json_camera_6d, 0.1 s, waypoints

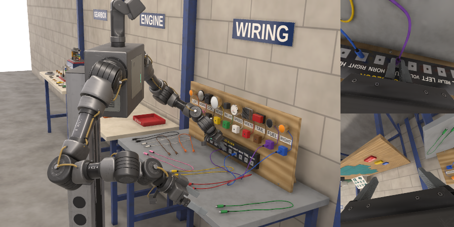R 97 298 1280, 80 53 27, -14 -27 95, 110. L 308 199 2247, 53 68 51, -47 -26 84, 12. Base. Camera 865, 3 -96 -27
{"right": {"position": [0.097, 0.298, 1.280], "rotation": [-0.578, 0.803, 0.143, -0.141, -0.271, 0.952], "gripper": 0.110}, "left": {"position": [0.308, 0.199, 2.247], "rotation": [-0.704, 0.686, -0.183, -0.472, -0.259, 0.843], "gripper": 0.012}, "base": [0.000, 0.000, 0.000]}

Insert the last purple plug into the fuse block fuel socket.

{"right": {"position": [0.099, 0.297, 1.281], "rotation": [-0.577, 0.802, 0.152, -0.140, -0.281, 0.950], "gripper": 0.110}, "left": {"position": [0.316, 0.196, 2.250], "rotation": [-0.691, 0.699, -0.184, -0.477, -0.250, 0.843], "gripper": 0.000}, "base": [0.000, 0.000, -0.001]}
